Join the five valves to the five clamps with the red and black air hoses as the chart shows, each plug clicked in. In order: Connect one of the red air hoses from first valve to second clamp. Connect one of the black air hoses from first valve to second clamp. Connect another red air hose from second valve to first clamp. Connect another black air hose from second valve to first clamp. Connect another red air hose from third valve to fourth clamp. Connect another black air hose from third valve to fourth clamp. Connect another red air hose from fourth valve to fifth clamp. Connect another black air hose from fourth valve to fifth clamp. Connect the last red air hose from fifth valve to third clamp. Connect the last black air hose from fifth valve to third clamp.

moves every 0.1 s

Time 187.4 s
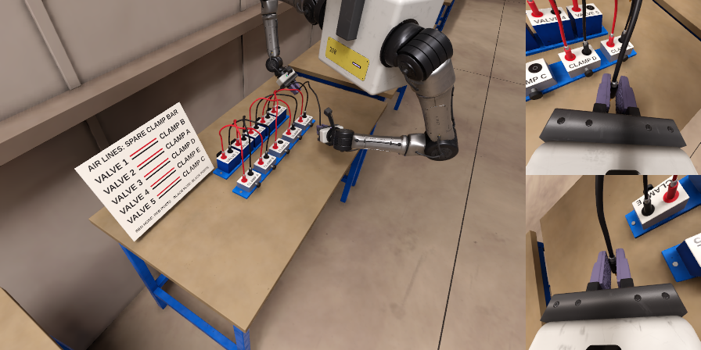C546 R553692588568558455432528432013e516586628 L569692512466534587593500537013e663661450

R474486495485497492500 L462487516509485508500
R473486489484498492500 L462488512509484507500
R471487485483499493500 L461491507509484506500
R471488481483499494500 L460496500507483505500
R473491478484498495500 L459500494505482504500
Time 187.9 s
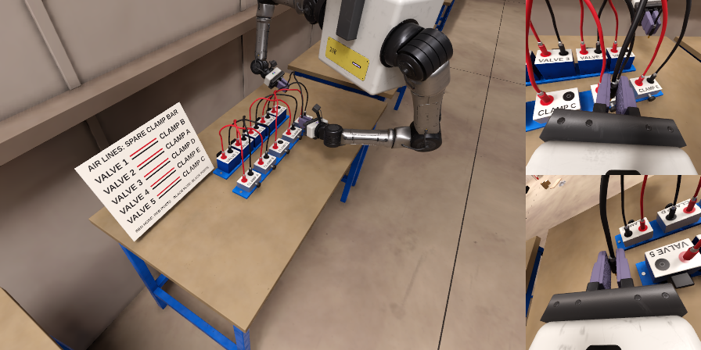C546 R538685582576533444438515423013e516592627 L548687517438515577578503562013e655663463

R477496476485497496500 L461505489504482503500
R482501475486497496500 L465509485503483502500
R488506477489497496500 L469513484502484501500
R494509480492496496500 L476514486501486499500
R498509484494496497500 L483513491501489499500
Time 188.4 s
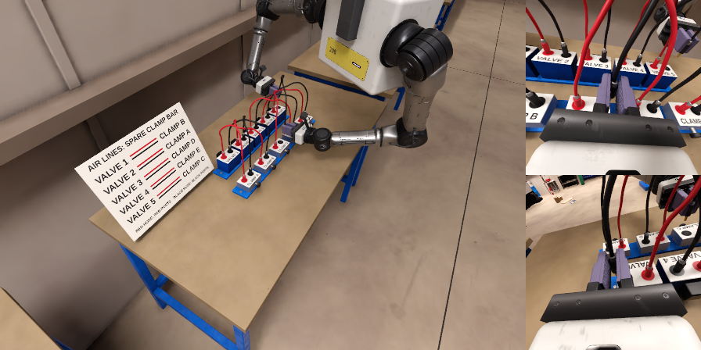C546 R530686570582514444443502418013e516607624 L531692510418510556556501583013e646665470

R500508489496497498500 L489511494501493499500
R500508495 L495510497500496499500
R500508499 L499508499
L501505501
R501502500 L500502500
